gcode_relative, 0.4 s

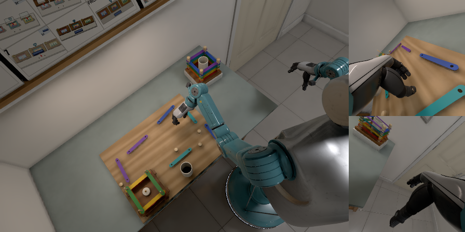R 414 -228 169, 0 0 -100, 100 0 0, 96, tips 15 -12 123, 21 106 124, 4 106 125. L 468 384 74, 0 4 -100, 28 -96 -4, 32, tips 15 -24 124, 21 -71 126, 4 -70 125. Base. Camera -4 452 1070, 45 -4 -89, -31 -94 -12

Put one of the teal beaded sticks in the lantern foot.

T2 G91 G1 X48.1 Y-42.1 Z-19.3 A-0.1 B0.4 C-0.6 S31.6
